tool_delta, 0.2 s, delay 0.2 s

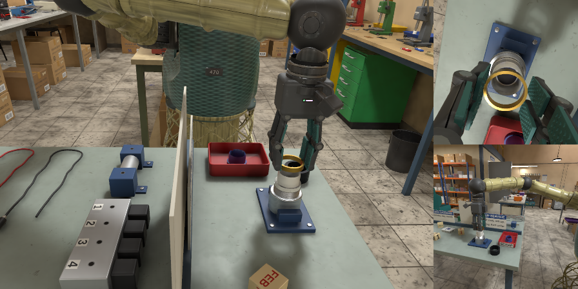R 149 285 509, 0 100 1, -100 0 -7, 46. Base. Camera 1270, 2 46 89, 100 -4 0

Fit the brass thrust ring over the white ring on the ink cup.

R505501504500501500492
